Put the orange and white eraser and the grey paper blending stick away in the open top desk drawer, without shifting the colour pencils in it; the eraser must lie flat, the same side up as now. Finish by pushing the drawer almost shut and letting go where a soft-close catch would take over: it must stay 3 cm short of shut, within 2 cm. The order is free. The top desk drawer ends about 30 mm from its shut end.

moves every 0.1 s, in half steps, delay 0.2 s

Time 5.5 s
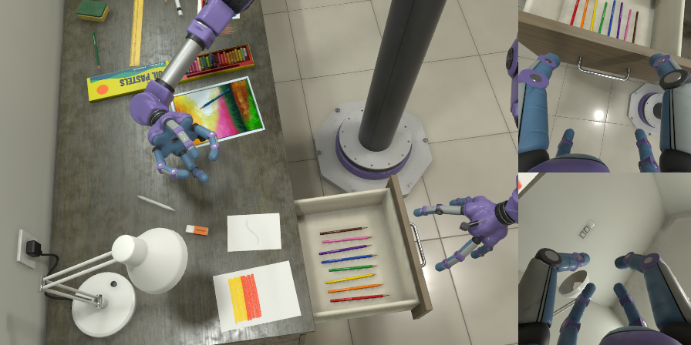C565 R452769381557471424488405527065t500452679i537500679m500537679r463500679 L618850359449586501422453542195t500610679i610500679m500390679r390500679

R502462540463506486500t500513500i496500500m500496500r504500500 L496534505
R500464541463508486500t500502499i494500498m500494498r506500498 L493520501
R498466540463508484500t500509495i483500492m500483492r517500492 L496508500
R498466540463508484500t500504499i495500498m500495498r505500498
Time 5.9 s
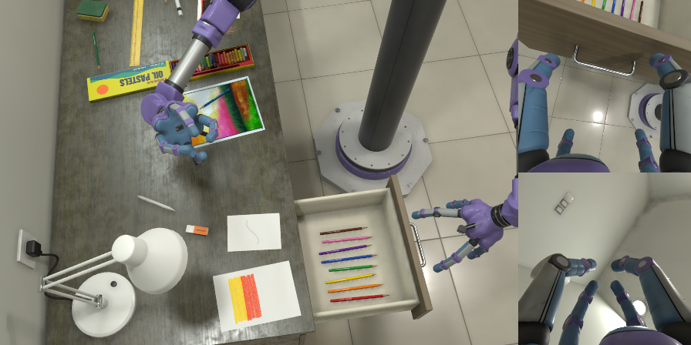C565 R452758390549443434481419555040t500468679i528500679m500528679r472500679 L618859361449586501422453541195t500610679i610500679m500390679r390500679

R499470539463508484500t500512496i488500494m500488494r512500494
R497472538463510484500t500516494i482500490m500482490r518500490
R497472538464510482500t500498503i508500504m500508504r492500504
R497472536466508483500t500493505
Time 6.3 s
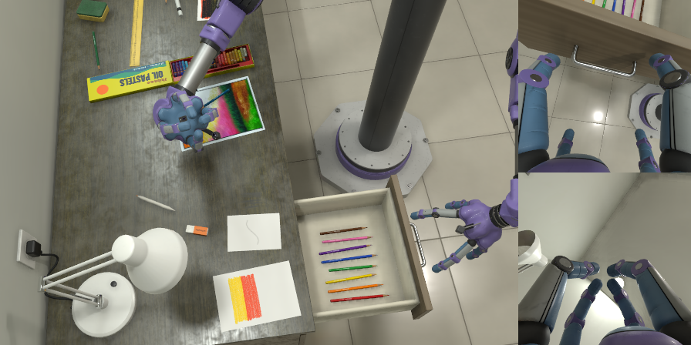C565 R451751399538423448478438575014t500480674i513500672m500514672r487500672 L618859361449586501422453541195t500610679i610500679m500390679r390500679

R496472535466510483500
R496474535467510481500
R496476535467510481500t500499500
R496476535468510479500
